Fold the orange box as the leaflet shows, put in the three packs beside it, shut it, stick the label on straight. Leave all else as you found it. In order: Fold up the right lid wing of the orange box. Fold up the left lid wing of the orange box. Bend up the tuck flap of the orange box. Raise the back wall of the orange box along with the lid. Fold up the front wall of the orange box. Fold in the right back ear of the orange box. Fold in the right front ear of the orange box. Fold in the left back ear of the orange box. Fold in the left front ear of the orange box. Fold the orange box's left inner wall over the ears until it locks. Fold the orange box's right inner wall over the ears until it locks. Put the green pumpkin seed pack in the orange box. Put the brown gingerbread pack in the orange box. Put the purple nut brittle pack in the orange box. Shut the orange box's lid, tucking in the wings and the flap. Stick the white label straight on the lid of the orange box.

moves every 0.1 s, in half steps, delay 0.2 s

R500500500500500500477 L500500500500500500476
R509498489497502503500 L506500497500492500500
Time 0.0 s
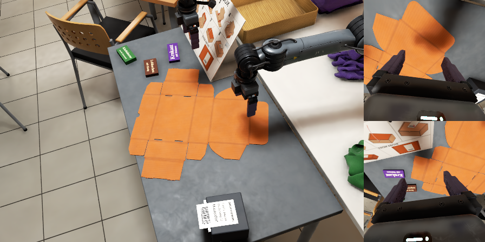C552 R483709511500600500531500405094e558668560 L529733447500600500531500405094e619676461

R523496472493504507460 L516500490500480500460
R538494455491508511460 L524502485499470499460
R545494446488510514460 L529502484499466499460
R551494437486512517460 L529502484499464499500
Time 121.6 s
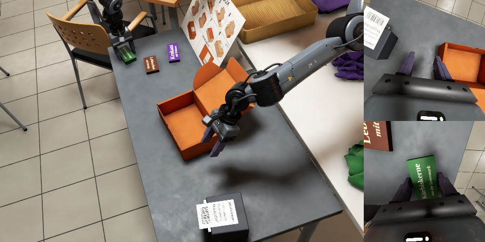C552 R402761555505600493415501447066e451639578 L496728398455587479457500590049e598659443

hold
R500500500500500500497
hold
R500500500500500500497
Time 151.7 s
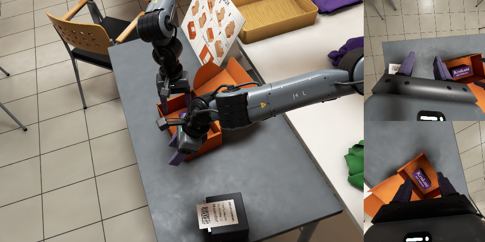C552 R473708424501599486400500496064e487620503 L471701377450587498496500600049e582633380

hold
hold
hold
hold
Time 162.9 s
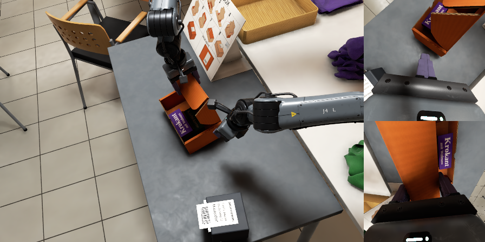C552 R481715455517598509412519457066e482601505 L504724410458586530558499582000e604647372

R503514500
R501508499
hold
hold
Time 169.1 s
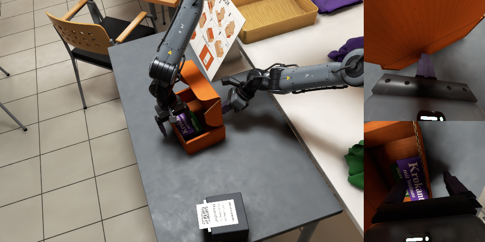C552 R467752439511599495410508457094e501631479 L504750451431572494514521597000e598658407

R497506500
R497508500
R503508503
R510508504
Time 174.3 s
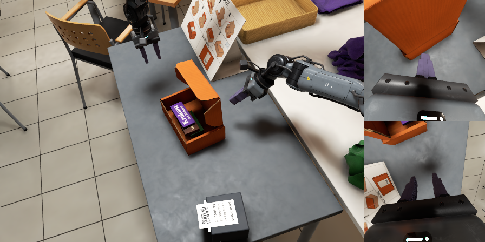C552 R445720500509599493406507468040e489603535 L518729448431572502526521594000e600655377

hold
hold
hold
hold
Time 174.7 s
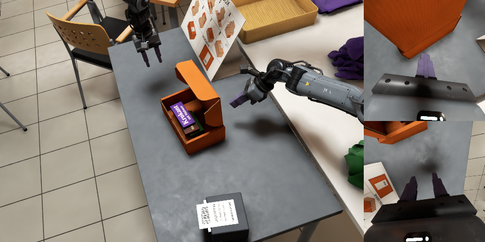C552 R445724500509599493406507468040e489608535 L518734449431572503526521594000e600660376

hold
R513498496491512503492 L499494493501494504500
R524496491481524507485 L496486484504490507500
R530496493480528508500 L497486483506488509500
R530494491480530508480 L498486480504486510500
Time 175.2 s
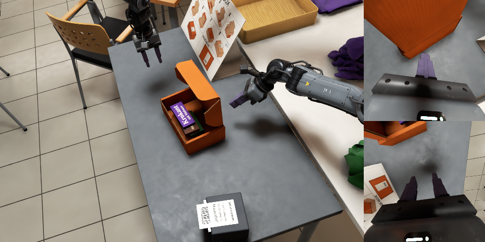C552 R446724499508599490404505471040e489608538 L518734448430572502524521595000e600660376

R527492488480530508500 L496486479504486510500
R527494491480528508487 L495486480504488510500
R528494492477528508500 L496486482504488510500
R528494492477528508497 L496484482504486510500
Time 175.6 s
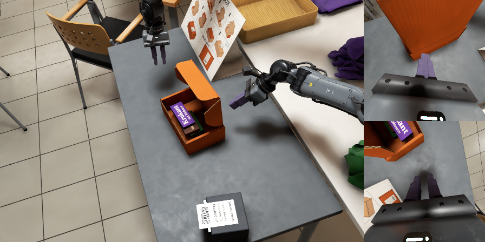C552 R452723497499597477401497490022e495607555 L517731444426567498514519597000e599659375

R527492493480528508500 L496484482505486511500
R526492492480528508500 L498486480504488510500
R526492492479528510500 L498486480504488510500
R527492493479528510500 L496486482504488510500
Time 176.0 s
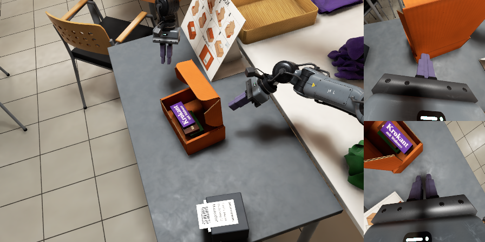C552 R458722496485591462402490516013e502607567 L516727439421561492502515599000e598658375

R527492493479528507500 L496486482504486510500
R526492492479528507487 L496486482504486510500
R526492495480528508500 L498486480506488509500
R526492495480528508500 L498486480506488509500
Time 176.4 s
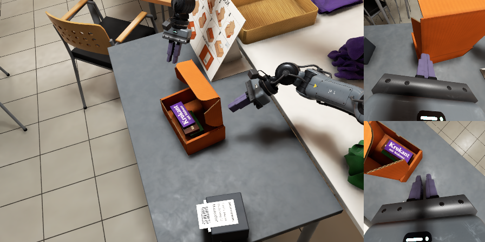C552 R464720494470583453408489538013e509607574 L516724435418555486491512599000e598658375

R527492493479528510500 L498484480504486510500
R526492495479528510500 L496484482504486510500
R525492498480528508500 L498486480504488510500
R526490495480528508500 L498486480504488510500
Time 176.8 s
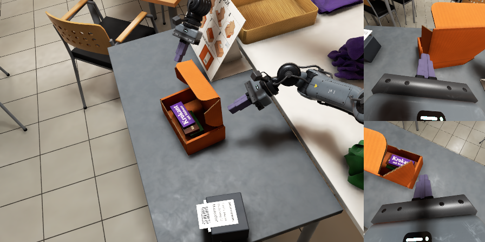C552 R470718492454573449420491559000e512609577 L515720431416550480481507598000e597659377

R526490495479528510500 L496486482504486510500
R525492498479530510500 L496486482504486510500e511512514
R525492498480530508500 L498484480504488510500e517516512
R524492496480526508500e496550470 L500488480504488510500e515514510
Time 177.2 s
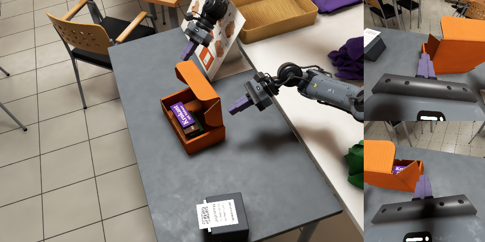C552 R476716492439561450435497576000e512615576 L514717426414544473471502596000e597660379

R514494497489516505500 L499492487503492506500e508508509
R503496500
hold
hold
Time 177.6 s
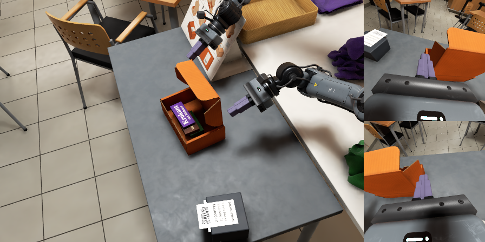C552 R481714491427552455450505586000e512624571 L514715423414540468464497593000e600662381

hold
hold
hold
R501508469 L477506517
R501514443 L457510533
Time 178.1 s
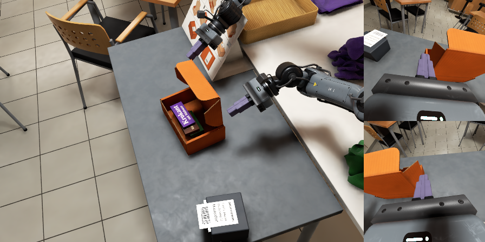C552 R481714491427552455450504587000e512624571 L514715423414540468463497593000e600662381

R504510446 L466506531
R508504470 L485502522
R509502489 L497502514
hold
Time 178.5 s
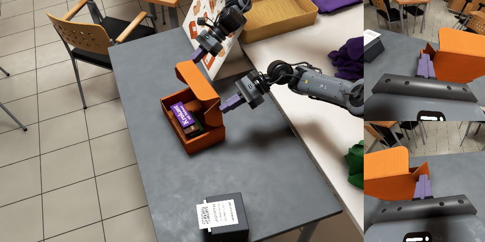C552 R481716483427552455450505587000e510629565 L507716428414540467463497593000e597663387

hold
hold
R492504489502494490500 L486506500506500489500
R478510480503492480500 L472510494510500479500
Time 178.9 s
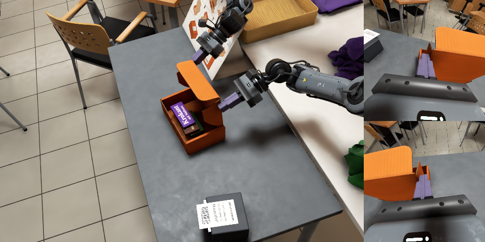C552 R481716482427552456451504587000e510630564 L507716429414540467463497593000e597664388

R472514477506494477500 L466514491513502476500
R478514480507496479500 L472514494513504476500
R479516481507498479500 L475516494513502476500
R479518481507498479500 L473518492512502478500
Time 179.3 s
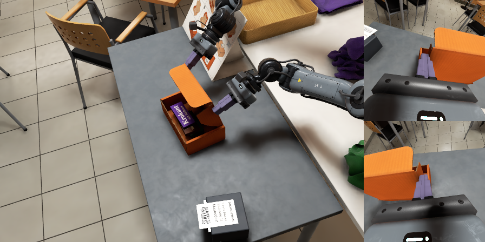C552 R477717480433559455449506586000e508624566 L502717427419549468462497592000e597662384

R479520481509498478500 L475520494512502478500
R479522481509498478500 L475522494513502476500
R479526481507498479500 L476524495513502476500
R483526483507500479500e478498466 L479524495513502479500
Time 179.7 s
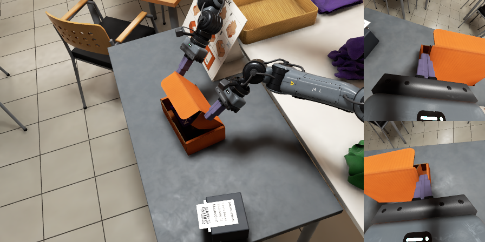C552 R470721476444573461449508586000e505620564 L495721424431568474461495592000e601665384

R492516489 L489514500510502487500
R500504492500498494500
hold
hold
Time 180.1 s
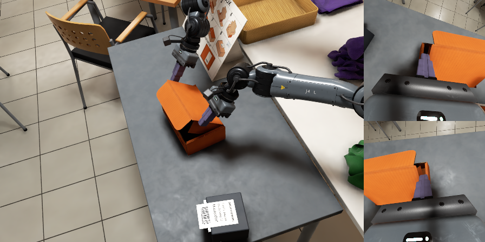C552 R465726474454582465451509587000e501620559 L491726421442579480461494592000e602667391

R493516490506502492500 L487514501506500492500
R485530484513504485500 L479528495510500482500
R483536483513502482500 L477532497513502476500
R486538486510500479500 L482536495515502475500
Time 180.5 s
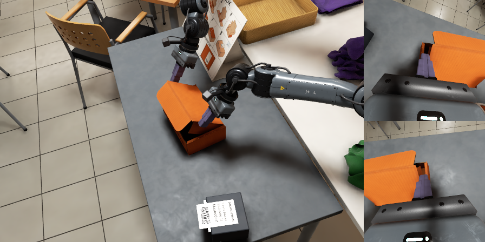C552 R466726474455583466451509587000e500620557 L491727421443580481460494592000e601667393

R490540490510500476500 L486538500515502475500
R494534491507500479500 L489532503512502478500
R503502494500500497500 L497500506501500499500
R511468497491498517500 L506468509493500521500
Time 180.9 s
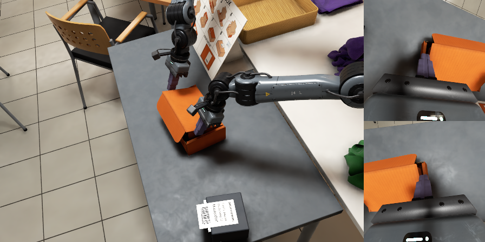C552 R461736472469592477454507588000e497624546 L487736419462592490459493591000e593665402

R523456503485498525500 L515454513487502532500
R523456506485498522500 L518454516487502532500
R513472510491500514500 L515470507493502521500
R500486517496500507500 L513484493497502508500
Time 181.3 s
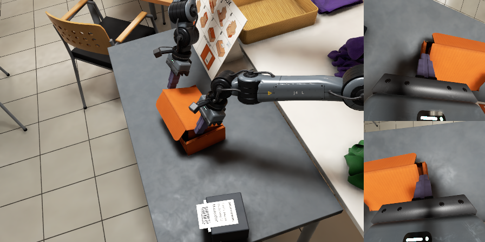C552 R463732472462589473453506588000e498622551 L488732420454587485459494591000e597666398

R492484535496498504500 L523482472499500504500e534508472
R492476549497500503500 L533478465497500506500e544510463
R498482535499500501500 L526486478e530504474
L509494492e510500490
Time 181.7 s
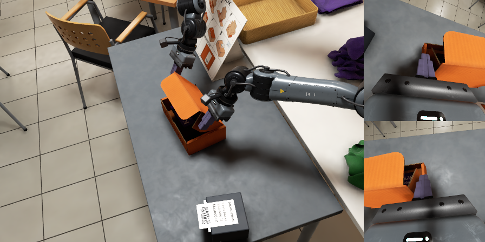C552 R463727477455584469452507588000e501619559 L492726418445582482460493592000e604668390

hold
hold
R514480509494500511500 L521482510498504516500
R527458516488498522500 L542462523494510531513
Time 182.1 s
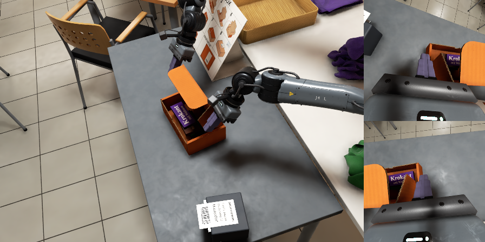C552 R463724481455584469452507588000e503617563 L495724415444581481461494592000e608668387

R538464522487498524500 L558460528492510535500
R535472522485498525500 L553460526494510537500e514476445
R531474523484498527500 L549458525494510537500e510484465
R531478523487500524500 L549462525494510534500
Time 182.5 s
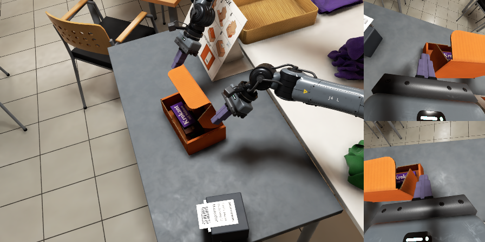C552 R468718484445575463450507587000e507615570 L503718419429568482467490594000e612665375

R518486516493500515500 L532476513495506521500
hold
hold
R500500500 L499500501
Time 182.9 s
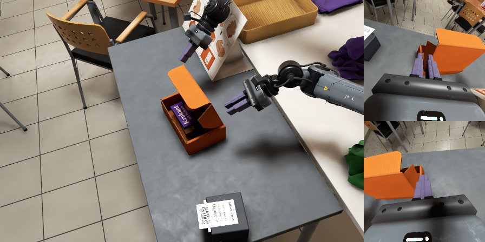C552 R474714488435562456449507586000e511617574 L513711424415550485476488596013e614663370

R503502497499500501500 L501500504499500501517
R503506486497500506500 L497500511
R502510476496500507500e486526471 L490500521499500504537
R502508482 L488502525499500504500
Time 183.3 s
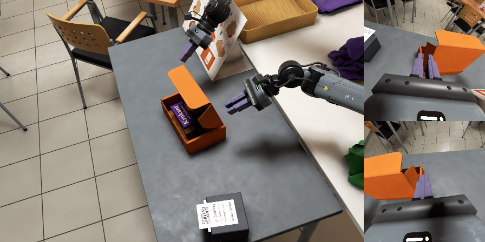C552 R474713488434561456449507586000e511617573 L513710424414549485476488596013e614663370

L485504528499500504537
R500500503501502501500 L468512531
R501500499 L451518533499500501500
R502502484500500500500 L453516520
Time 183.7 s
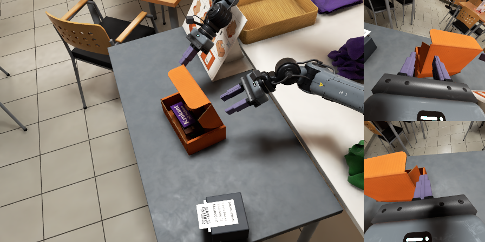C552 R474715485432558455448507585000e509621570 L510711429413547485477488597051e611665376

R503506472 L464514509
R508506470 L479510507
R507502482 L487504513
R506500489 L491500517
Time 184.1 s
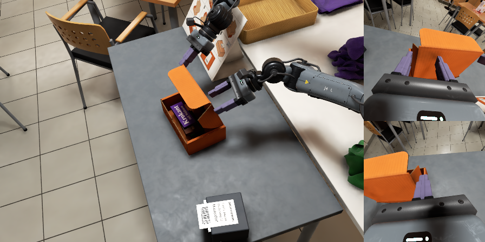C552 R474716482432558455449506586000e508623567 L500714434412546484477489597059e605666383

R504498490 L494500514
R504498490
L498500507
hold
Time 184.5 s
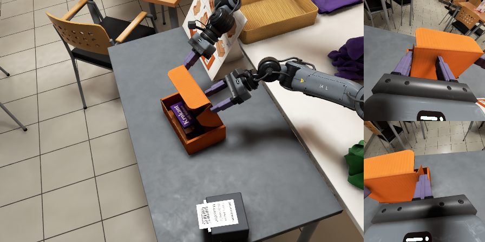C552 R475716479432558456449506586000e508625566 L498715436413546484476489597060e603666386

hold
hold
R492506486500498492500 L487506501506502492500
R481512480505498485500 L473512495512502480500
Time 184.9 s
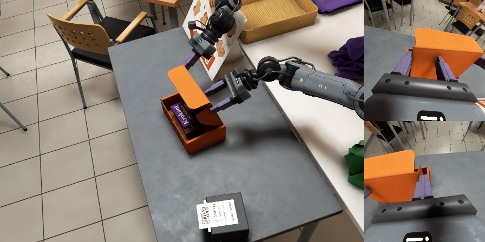C552 R475716479431558456450505586000e508625565 L498715436413546483476490596060e603666386

R476514478507498482500 L469514494515502478500
R481516480506498480500 L473514495515502478500
R482518481506498480500 L475516497515502478500
R482520481506498480500 L475518497515502478500
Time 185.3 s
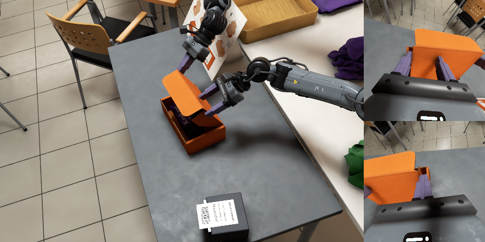C552 R471718476438567460450506586000e506622565 L493718433420559486474486596061e603666385

R482524481506498480500 L475518497513502476500
R483526483507498482500 L477520497513502476500
R485526484507498482500 L477522497515502478500
R488526484506500480500 L480522500513502479500
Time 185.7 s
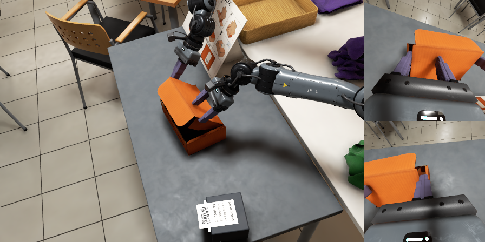C552 R465723474448577464451507587000e503620562 L488722431433573492470483594061e602667389

R495518489 L489512503510502487500
L496502507
R506502494499498499500
R506502494
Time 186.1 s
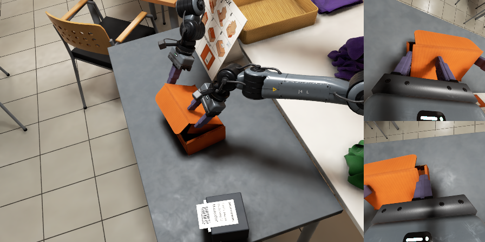C552 R462727472455583467452508587000e500621556 L485726429442582497468480593061e599667396

hold
R504502496
R501502504 L497496506
R495502515499498499500 L499496504
R485502528497492500500 L500496503
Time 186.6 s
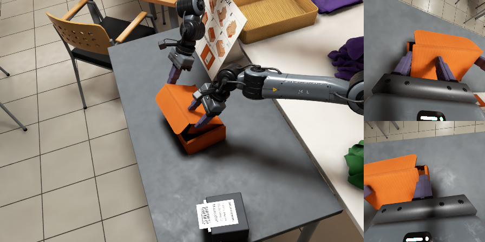C552 R462727472455583467451508587000e500621556 L485726429442582498468480593060e599667396

R477500534494486503500 L500500497
R480500522491478503500
R486502503487470504500
R490500490486468505500
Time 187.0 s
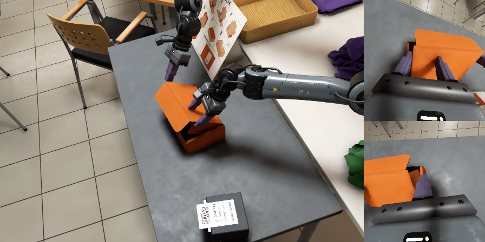C552 R460727477457582463446510584000e502619560 L485726430442581499469479593060e599667396

R495500489489468505500
R495500489489468505500
R495500489487468504500e493500490 L500500500
R496500487487468504500
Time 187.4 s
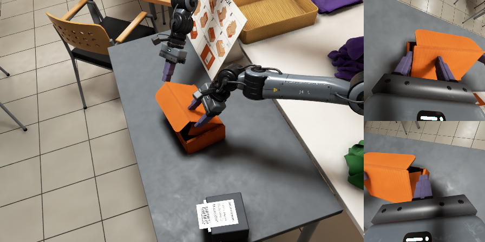C552 R457728476466576445426515565000e503619562 L485726430442581499469479593060e599667396

R493498487487468507500
R496502490489468505500
R497502489487468504500
R496500487487468504500
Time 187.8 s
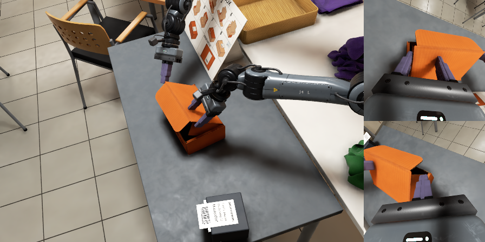C552 R456728474479569431412517543000e502620559 L485726430442581499469479593059e599667395

R496500490487470504500
R496500490487470504500
R497502491490470504500
R497500494494482503500
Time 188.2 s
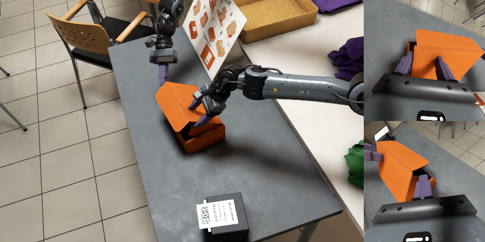C552 R455728471495561421403517519000e500623554 L485726430442581499469479593059e599667395

hold
hold
R500508489500500500500
R500514477
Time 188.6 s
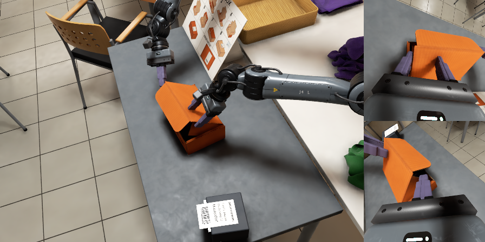C552 R455728470503558419402516507000e499626550 L485726430442581499469479593059e599667395

R500516472
R502518473
R502518473
R502514473500498500500
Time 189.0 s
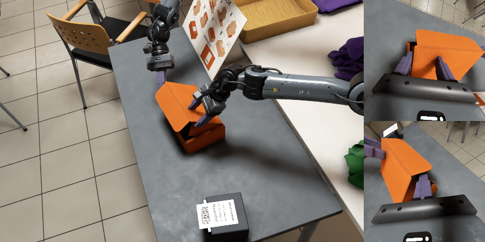C552 R455730466503558419402516507000e499629546 L485726430442581499469479593059e599667395

R495502480
R487488490
R485480493
R485478493
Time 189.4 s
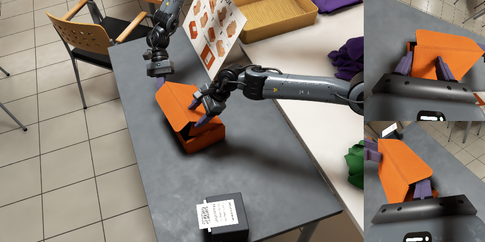C552 R455733461504558419402516506000e499632541 L485726430442581499469479593059e599667396

R486478491
R486478494
R489476497
R492476497
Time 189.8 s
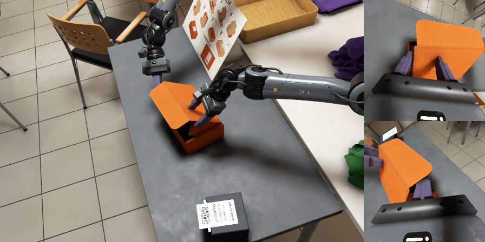C552 R451728459504558419401516507000e497629541 L485725430441581499469479593060e599667395

R494484497
hold
hold
hold
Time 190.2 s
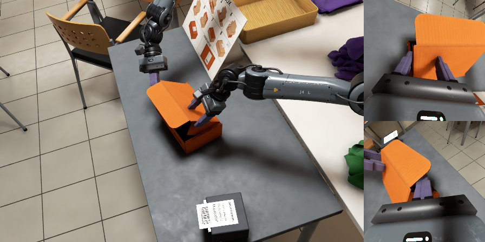C552 R450724458504558419401516507000e496627542 L485725430441581499469479593060e599667395

R499506501499498499500
R499514504496494499500
R499518504494492497500 L501504499499500499500
R500518503496490496500
R499516501497492497500
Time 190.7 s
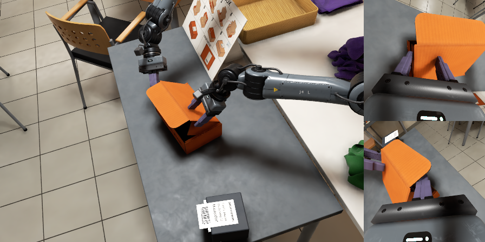C552 R449725459505557418401516505000e497629540 L485726430441581499469479593060e599667395

R499516504497492497500
R500512503
hold
hold
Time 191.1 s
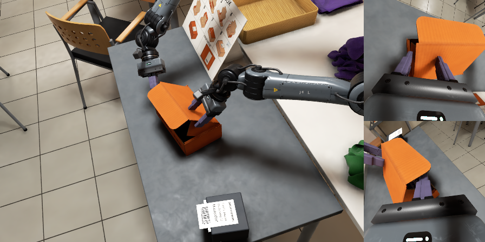C552 R449729459512554417402519498000e498634533 L485726430442581499469480593059e599667395

R497484525
R492464547
R488432548
R495410527503498500513 L499500501
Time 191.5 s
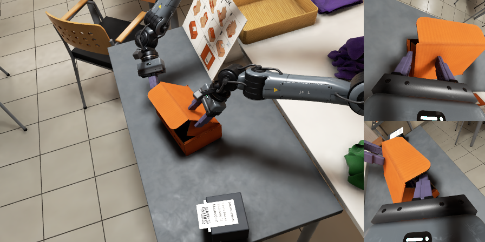C552 R449729461514554417402519496000e498634535 L485726429442581499469480593059e599667395

R506422506513492504500
R516448488522484509516
R520474475527480510500
R519492471528480512512
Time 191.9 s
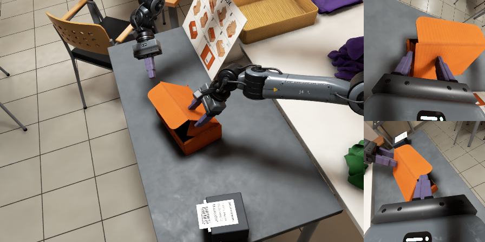C552 R448713468514558420402518495000e495617547 L485726430442581499469479593059e599667395

R520502469529480513500
R520502469532480513509e485470456
R519502471531480512500e487478452
R520502469531480512508e487486446
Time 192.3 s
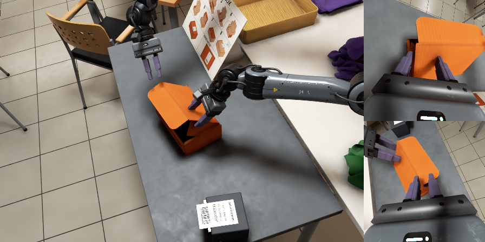C552 R453710462519575436402511484024e490605541 L485726430442581499469480593059e599667395

R519502471531480512500e488484439
R519502471529480513508e488482433
R517500469531482515500
R517500469532482513508
